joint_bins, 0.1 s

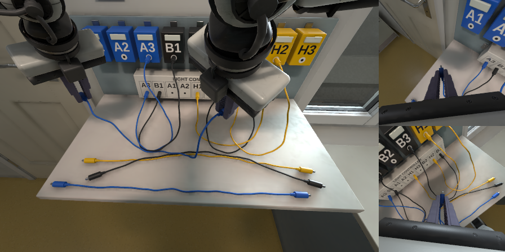R joints 123 20 -94 115 -85 92 -40, 422 -55 175, 45 -10 -88, -67 -70 -26, 12. L joints 129 48 -114 115 -93 94 -74, 478 300 157, 34 35 -87, 72 -70 0, 12. Torso joints 318. Base. Camera 150 5 407, 69 4 -73, 6 -100 0

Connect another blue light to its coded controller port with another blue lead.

124 124 129 118 121 120 112 0 126 128 131 115 127 121 104 0 128 128 128 128
